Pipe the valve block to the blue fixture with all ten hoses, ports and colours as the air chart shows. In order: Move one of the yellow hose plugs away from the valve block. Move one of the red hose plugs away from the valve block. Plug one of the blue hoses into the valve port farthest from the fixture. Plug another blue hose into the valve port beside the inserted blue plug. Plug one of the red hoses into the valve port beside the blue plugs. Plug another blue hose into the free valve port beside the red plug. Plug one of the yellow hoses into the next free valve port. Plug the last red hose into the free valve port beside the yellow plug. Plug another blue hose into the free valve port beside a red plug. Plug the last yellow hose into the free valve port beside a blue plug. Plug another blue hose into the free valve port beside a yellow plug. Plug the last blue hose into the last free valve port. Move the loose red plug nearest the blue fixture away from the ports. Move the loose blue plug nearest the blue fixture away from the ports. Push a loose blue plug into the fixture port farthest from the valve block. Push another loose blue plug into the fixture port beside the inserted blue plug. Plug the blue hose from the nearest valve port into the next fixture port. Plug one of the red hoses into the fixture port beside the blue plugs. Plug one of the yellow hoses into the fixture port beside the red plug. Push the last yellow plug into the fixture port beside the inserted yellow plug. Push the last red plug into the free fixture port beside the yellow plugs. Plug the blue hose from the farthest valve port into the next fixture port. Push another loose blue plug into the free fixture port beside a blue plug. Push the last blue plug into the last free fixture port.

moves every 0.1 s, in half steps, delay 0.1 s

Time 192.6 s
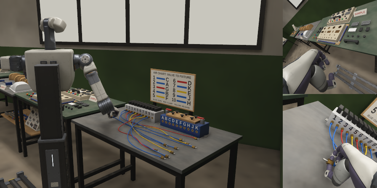C513 R438676777489599508575503566001t517535606i519557606m507544563r490542556l478542551e439622675 L268605791500600500516500401016t517475606i517432607m506456574r490460566l479461560e210552709

R550466485499550518500e482508503
R575488478497552518500
R589498471497552518500
R590502469499552518500
R592504468499552518500
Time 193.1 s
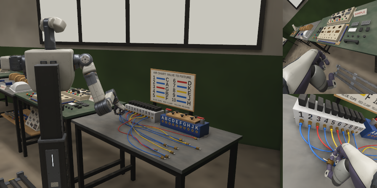C513 R454670772478596515595518525001t517535606i519557606m507545563r490542556l478542551e434624675 L268605791500600500516500401016t517475606i517432607m506456574r490460566l479461560e210551709

R592502468499552518500e504504516
R592502470499552518500e509504521
R594504468499554518500e511506528
R592504470497552518500
R592502470497552518500
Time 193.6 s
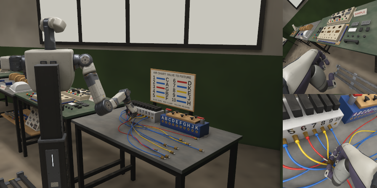C513 R478671764471592527591536478001t518535606i519557606m507545563r490542556l478542551e435626680 L268605791500600500516500401016t517475606i517432607m506456574r490460566l479461560e210552709

R590502469498552516500
R588504469499550516500
R587504473499548516500
R580508481498542514500t504525481i505478486r499501500
R566520502497528510500
